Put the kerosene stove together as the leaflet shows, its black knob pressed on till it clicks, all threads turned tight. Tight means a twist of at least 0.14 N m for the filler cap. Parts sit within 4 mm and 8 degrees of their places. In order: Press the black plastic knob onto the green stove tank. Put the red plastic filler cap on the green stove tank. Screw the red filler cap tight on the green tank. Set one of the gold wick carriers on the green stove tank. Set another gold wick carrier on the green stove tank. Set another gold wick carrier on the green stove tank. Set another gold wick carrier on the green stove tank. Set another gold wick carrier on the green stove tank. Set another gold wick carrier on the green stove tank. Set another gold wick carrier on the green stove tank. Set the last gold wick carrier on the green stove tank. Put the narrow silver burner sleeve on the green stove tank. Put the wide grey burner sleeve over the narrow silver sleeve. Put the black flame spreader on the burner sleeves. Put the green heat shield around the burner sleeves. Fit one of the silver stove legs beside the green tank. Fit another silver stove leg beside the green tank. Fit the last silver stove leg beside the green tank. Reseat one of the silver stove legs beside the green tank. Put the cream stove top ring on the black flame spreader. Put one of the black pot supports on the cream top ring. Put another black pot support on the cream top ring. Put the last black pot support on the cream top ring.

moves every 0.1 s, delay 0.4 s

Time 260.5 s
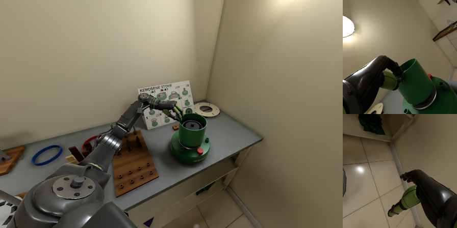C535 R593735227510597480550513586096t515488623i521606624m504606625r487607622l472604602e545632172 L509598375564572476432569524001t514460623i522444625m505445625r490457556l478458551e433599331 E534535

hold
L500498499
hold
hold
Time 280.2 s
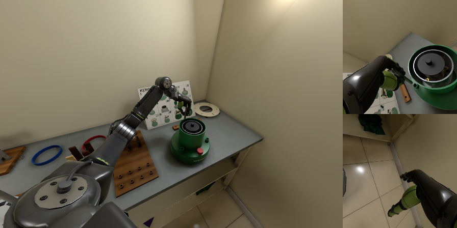C535 R593735227510597480550513586096t515488623i521606624m504606625r487607622l472604602e545632172 L519599392507600500406506467000t515461623i525443627m506452623r490457556l478458551e447589340 E534535

hold
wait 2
L500502499499500499500
L500506500
L501508500499500499500
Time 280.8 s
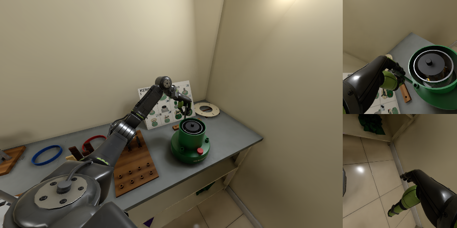C535 R593735227510597480550513586096t515488623i521606624m504606625r487607622l472604602e545632172 L519599392507600500406506467000t515461623i525444626m506452623r490457556l478458551e447588340 E534535

L501508499499500498500m500499501
L500509499498500498500
L500509500
L500510499
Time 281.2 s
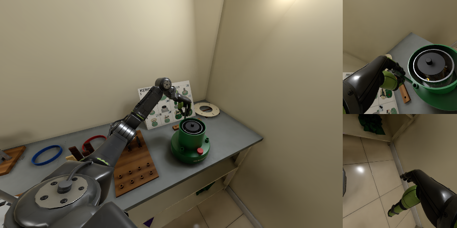C535 R593735227510597480550513586096t515488623i521606624m504606625r487607622l472604602e545632172 L519601392508600499406507467000t515461623i525444626m506452623r490457556l478458551e447589339 E534535

L500511499
L500514499
L500517499
L499514499
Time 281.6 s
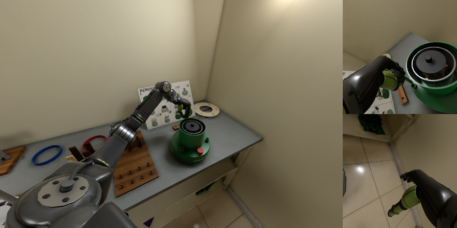C535 R593735227510597480550513586096t515488623i521606624m504606625r487607622l472604602e545632172 L519605393510599496406508467000t515461623i525444626m506452623r490457556l478458551e447591338 E534535

L499510499
hold
hold
hold
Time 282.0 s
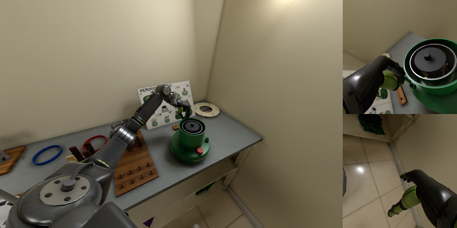C535 R593735228510597480550513586096t515488623i521606624m504606625r487607622l472604602e545632172 L519609393510599497406509467000t515461623i525444626m506452623r490457556l478458551e446593338 E534535

L499497499
L499490499500500500500
L500483499
L500481498
L500486498
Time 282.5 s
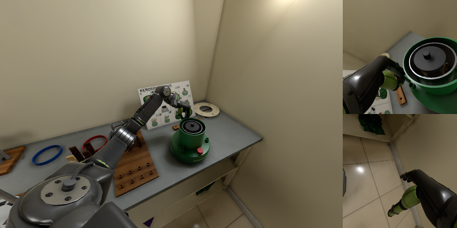C535 R593735228510597480550513586096t515488623i521606624m504606625r487607622l472604602e545632172 L519610393511599497406509467000t515461623i525444626m506452623r490457556l478458551e446594338 E534535

L500492499
hold
hold
hold
